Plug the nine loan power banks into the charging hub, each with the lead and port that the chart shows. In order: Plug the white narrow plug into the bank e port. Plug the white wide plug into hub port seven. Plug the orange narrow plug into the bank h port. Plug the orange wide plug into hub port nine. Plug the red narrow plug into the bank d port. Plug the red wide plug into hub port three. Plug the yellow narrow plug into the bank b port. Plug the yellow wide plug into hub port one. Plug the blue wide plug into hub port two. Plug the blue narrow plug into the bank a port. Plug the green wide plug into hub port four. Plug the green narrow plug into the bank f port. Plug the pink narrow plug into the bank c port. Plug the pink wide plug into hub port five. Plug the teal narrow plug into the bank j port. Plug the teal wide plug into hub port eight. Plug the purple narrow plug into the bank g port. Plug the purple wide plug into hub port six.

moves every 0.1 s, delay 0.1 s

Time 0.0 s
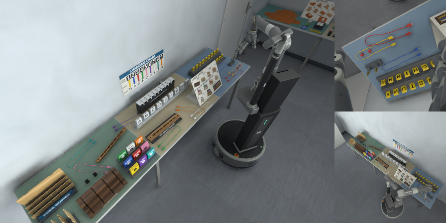C550 R700764676500600500405500468153t500408676i530590678m500590678r470590678e716691579

hold
R500498500
R500492500e500492500
R500484500e500483500
R500477500e500478500
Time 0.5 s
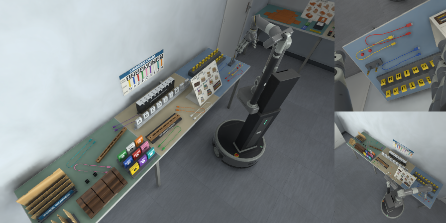C550 R700761676500600500405500468153t500408676i530590678m500590678r470590678e716690579

R501473500e500478500
R501475500e500479500
R500479500e500480500
R500481500e500480500
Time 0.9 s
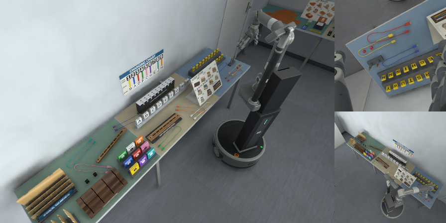C550 R700750676500600500405500468153t500408676i530590678m500590678r470590678e716680579

R500481500e500480500
R500481500e500480500
R500481500e500480500
R500485500e500480500
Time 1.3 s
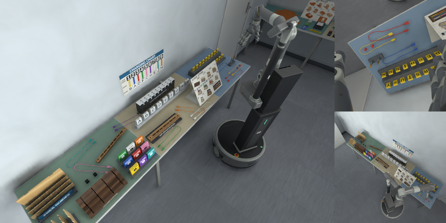C550 R700742676500600500405500468153t500408676i530590678m500590678r470590678e716671579

R500493500e500487500
hold
hold
hold
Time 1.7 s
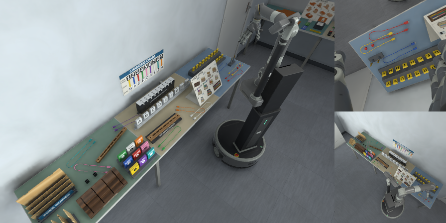C550 R700739676500600500405500468153t500408676i530590678m500590678r470590678e716666579

hold
hold
B500500496
B500500487
B500500476
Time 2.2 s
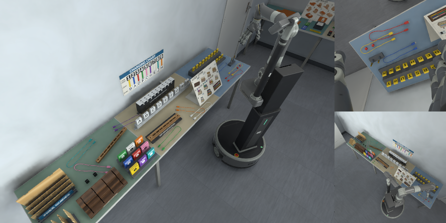C550 R701739676500600500405500469153t500408676i530590678m500590678r470590678e716666579

B500500466
R501500500 B500500457
R501500500 B500500449
B500500441
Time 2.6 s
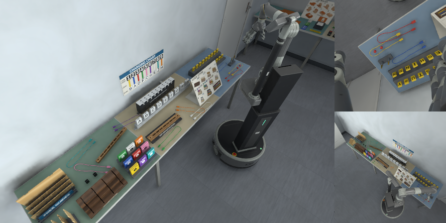C550 R714739678500600500402500480153t500408676i530590678m500590678r470590678e718666579

B500500434
R501500500 B500500428
B500500425
B500500422
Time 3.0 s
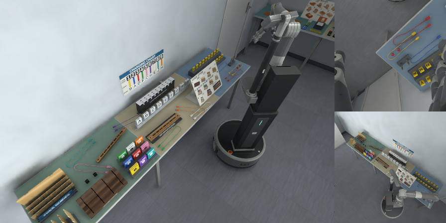C550 R738739677500600500400500500153t500408676i530590678m500590678r470590678e721666580

B500500421
B500500422
B500500423
B500500426
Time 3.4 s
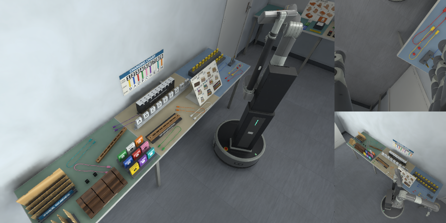C550 R765739670500600500403500524153t500408676i530590678m500590678r470590678e726666580

B500500431
B500500437
B500500444
B500500452
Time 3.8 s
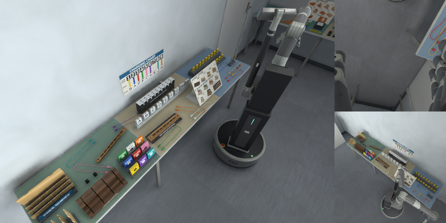C550 R786739659500600500410500544153t500408676i530590678m500590678r470590678e729666579

B500500461
B500500470
R499500501 B500500481
B500500491
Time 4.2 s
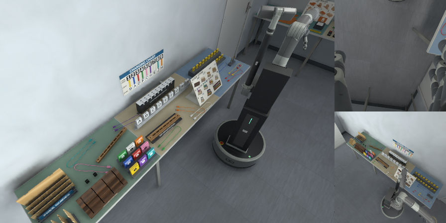C550 R796739652500600500415500553153t500408676i530590678m500590678r470590678e731666578

B495500498
B485500501
B474500501
R498498497 B463500501
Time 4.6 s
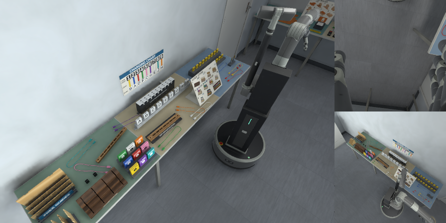C550 R795739648500600500416500554153t500408676i530590678m500590678r470590678e730666575

B453500500
B445500500
B440500500
B436500500
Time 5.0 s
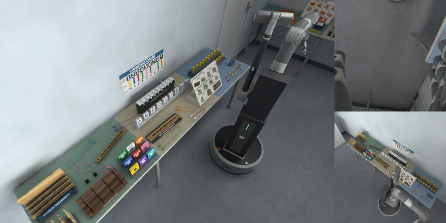C550 R783739630500600500416500554153t500408676i530590678m500590678r470590678e719666559

B435500500
B437500500
B442500500
B448500500
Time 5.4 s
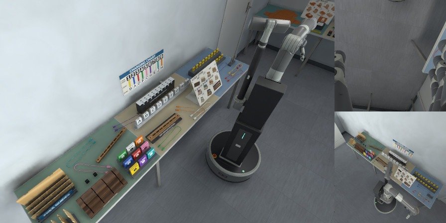C550 R768739606500600500416500554153t500408676i530590678m500590678r470590678e704666535

B456500500
B466500500
B478500500
B490500501
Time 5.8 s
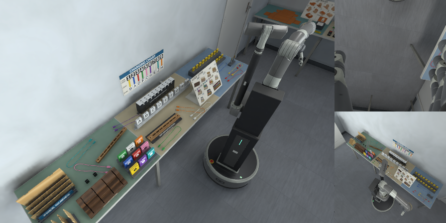C550 R758739591500600500416500554153t500408676i530590678m500590678r470590678e693666519

B498500505
B501500513
B501500525
R499499500 B500500536
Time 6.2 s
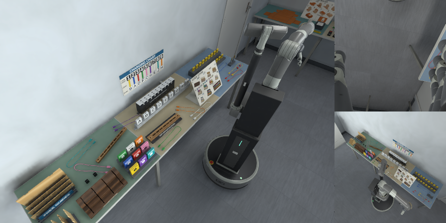C550 R755739592500600500414500552153t500408676i530590678m500590678r470590678e692666517

R499500501 B500500546
B500500555
R499500500 B500500563
B500500569
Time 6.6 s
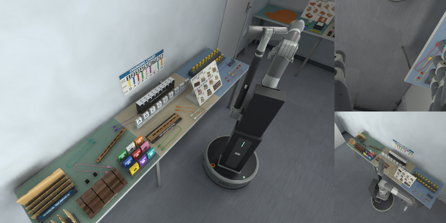C550 R741739602500600500408500538153t500408676i530590678m500590678r470590678e690666518

B500500573
B500500576
R500500500 B500500577
B500500577
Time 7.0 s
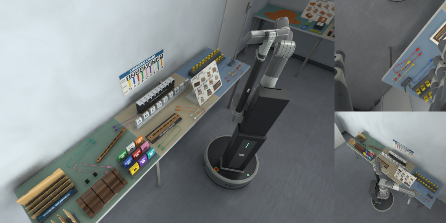C550 R716739613500600500401500517153t500408676i530590678m500590678r470590678e686666519

B500500576
R500500500 B500500572
B500500566
B500500559
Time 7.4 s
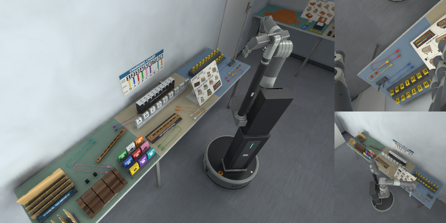C550 R690739617500600500400500494153t500408676i530590678m500590678r470590678e682666519

B500500551
R501500500 B500500541
B500500531
B500500521
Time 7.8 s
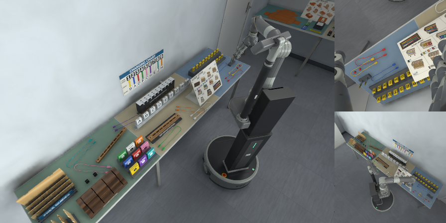C550 R674739617500600500402500480153t500408676i530590678m500590678r470590678e679666519

R501500500 B500500510
hold
hold
hold
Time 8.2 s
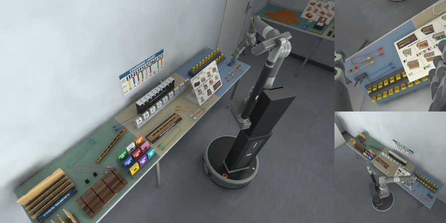C550 R671739617500600500403500477153t500408676i530590678m500590678r470590678e679666518

hold
Ri500501499r500501499
Ri500509496r500509496
Ri500517491r500517491
Ri500523487r500523487
Ri500519488r500519488
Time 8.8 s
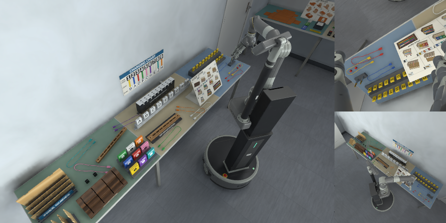C550 R671739617500600500403500477153t500408676i530598675m500590678r470598675e679666518

Ri500516489r500516489
Ri500510492r500510492
Ri500507495r500507495
Ri500505496r500505496
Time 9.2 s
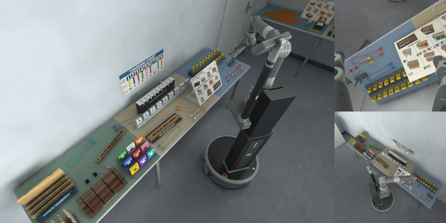C550 R671739617500600500403500477153t500407676i530619661m500590678r470619661e679666518

R496503498t500507500i500504497m500494500r500504497
R488511492499502499500t500512500m500488500
R479519485498506497500t500511500m500489500
R471526480496514493500t500510499m500490499
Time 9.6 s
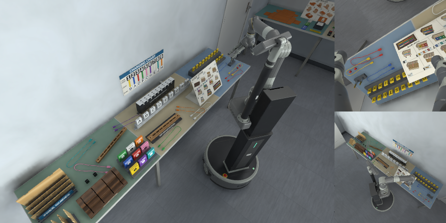C550 R669741615501600499402500478147t500413677i530624657m500584679r470624657e678666518

R467530478495521490500t500508499m500490499
R467530479495525489500t500507500m500489500
R469528480497526489500t500506500m500488500
R472525481498527490500t500507500m500487500
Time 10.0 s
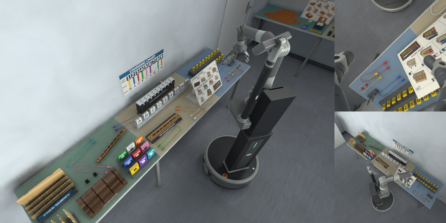C550 R655754606513599491401513507123t500424676i530625657m500570678r470625657e677666520

R474524482499527491500t500507500m500488500
R475523484501527491500t500508500m500488500
R477522484502527492500t500508499m500488500
R478521484502528494500t500509499m500488496
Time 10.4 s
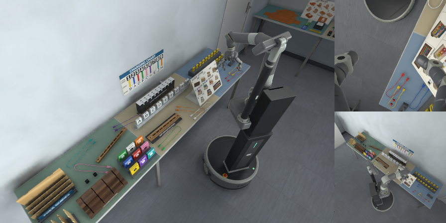C550 R644765598523596482415528545102t500431676i530625657m500556678r470625657e674667529

R479520485503528495500t500509500m500488491
R479519486504528496500t500510500m500487484
R480518486504528497500t500510500m500488486
R481518485504528498500t500510500m500489491
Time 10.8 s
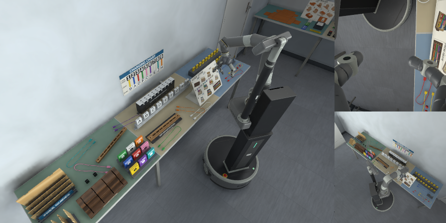C550 R634774591523595477445532577076t500441676i530625657m500539669r470625657e672668535

R482518486504528499500t500511494m500490496
R482518486504529500500t500512489m500494499
R482517487504529501500t500512485m500496499
R483517487503528502500t500513486m500498500
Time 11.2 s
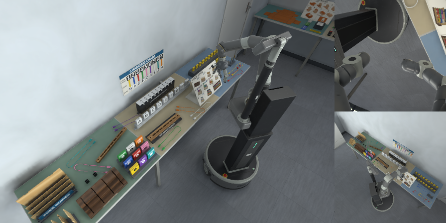C550 R625782585515595474485528595050t500455672i530625657m500527660r470625657e670668536

R483517487503528503500t500510491
R483517487502529504500t500508496
R483517486501529504500t500506499
R483517486500529505500t500495504m500499500
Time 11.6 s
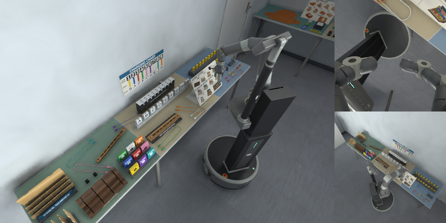C550 R617790579501597474526525593034t500468657i530625657m500525660r470625657e670668535

R483517486499529505500t500503501m500499500
R483517486498528505500m500500501
R482518486497528504500m500501500
R481519486496528504500
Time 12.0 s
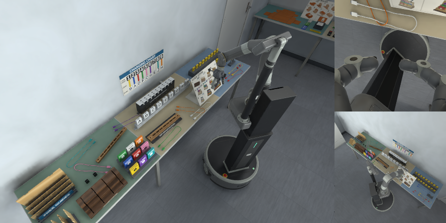C550 R609797573485596475561529574032t500470659i530625657m500525660r470625657e670668533

R480520485494528504500
R480521485493528503500
R479521485492528501500
R478522483490527500500
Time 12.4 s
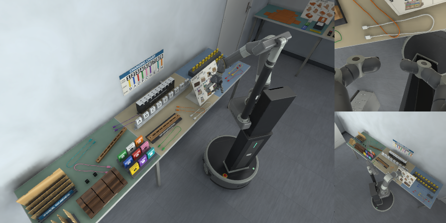C550 R600806567471593477585536539031t500472658i530625657m500526660r470625657e668669537

R476523482489526499500
R475524482488526497500
R474525482487525494500
R472525481487524492500m500499500
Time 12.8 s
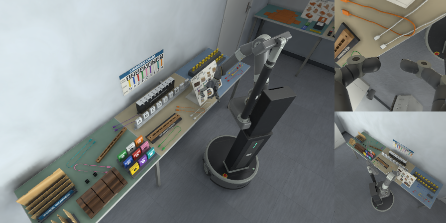C550 R589817559464590474593536495031t500472658i530625657m500526660r470625657e661673546

R470527479487523490500
R468529478488523488500
R468532478488522487500
R469536479489521486500
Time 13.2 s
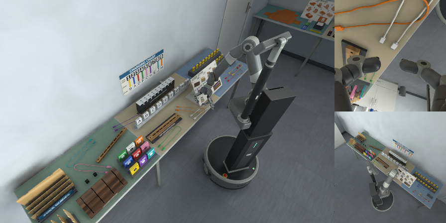C550 R576829550468589469588517456030t500473658i530625657m500525660r470625657e644681554

R474537483491518486500
R484534489495512490500
R493526495498507494500e479520507
R499512499499504498500e493510507
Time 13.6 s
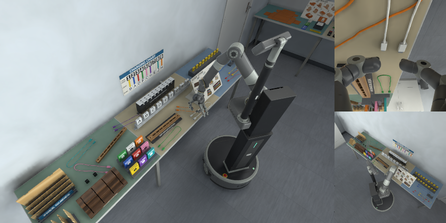C550 R566845542477590463575492434029t500473658i530625657m500525660r470625657e624694555

R500502500
hold
hold
R498505503501500499500
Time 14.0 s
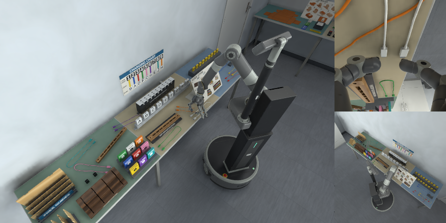C550 R565848542477590463572490431029t500473658i530625657m500525660r470625657e622696557

R496511505502500498500t500503499i500498502m500494498r500498502
R496514503503501498500t500503500i500501500m500497500r500501500
R498513502503501498500t500504499i500498502m500494498r500498502
R500510501t500508497i500494505m500489495r500494505
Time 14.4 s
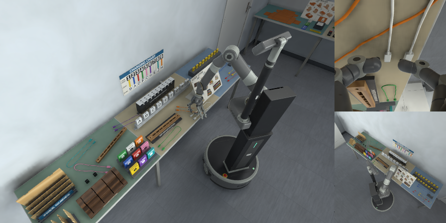C550 R564852543479592466571490431025t500474658i530624657m500522659r470624657e618699556

R500509500t500500499i500499500m500499500r500499500
R500507500t500503499i500500499m500495499r500500499
R500504500t500498502i500509492m500506504r500509492
hold
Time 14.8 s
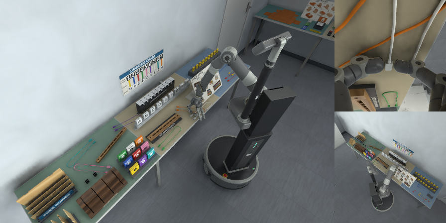C550 R564856544480592467571490430016t500478656i530618663m500517658r470618663e616702556

hold
Ri500504496r500504496
hold
Rt500506500i500501499m500496500r500501499
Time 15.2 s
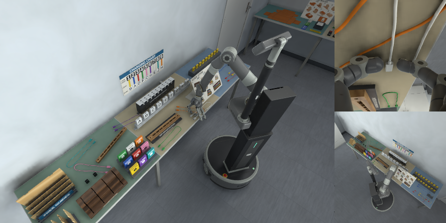C550 R564856544480592467571491430021t500477658i530624658m500521660r470624658e616702557

R499499499m500495500
Rm500495500
Rt500504500m500495500r500502498
R500500500t500503500i500502498m500495500
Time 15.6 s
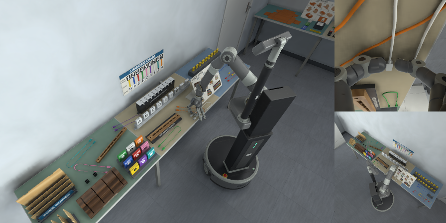C550 R563856543480592467571491430012t500482658i530623659m500517660r470623659e616702556

Rt500503500m500495500
Rt500504500m500495500
Rt500504500m500495500
Rt500504500m500495500
